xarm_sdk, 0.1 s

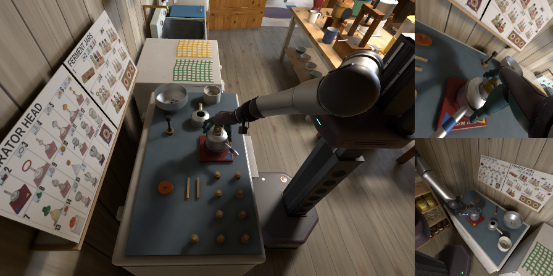R 486 -8 115, 13 -3 -99, 93 -35 13, 96, tips 14 -13 123, 23 103 125, 6 105 126, -10 42 59, -22 40 53. Base. Camera 562 585 801, -4 -64 -77, -100 1 4
arm.set_servo_cartesian([485.6, -8.3, 114.7, 172.4, -1.0, 69.4])
arm.set_gripper_position(850)
arm.move_thumb(14.4, -13.4, 122.5)
arm.move_index(23.2, 102.7, 125.3)
arm.move_middle(6.3, 105.5, 126.2)
arm.move_ring(-9.9, 41.9, 58.7)
arm.move_little(-22.1, 40.2, 53.3)
base.move(0.0, 0.0, 0.0)

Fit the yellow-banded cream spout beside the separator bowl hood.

arm.set_servo_cartesian([485.9, -8.5, 151.1, 172.4, -1.0, 71.1])
arm.set_gripper_position(849)
arm.move_thumb(13.9, -12.9, 122.6)
arm.move_index(23.3, 105.2, 124.9)
arm.move_middle(6.3, 106.0, 125.3)
arm.move_ring(-9.9, 40.8, 61.9)
arm.move_little(-21.1, 40.0, 57.0)
base.move(-0.1, 0.2, 0.0)
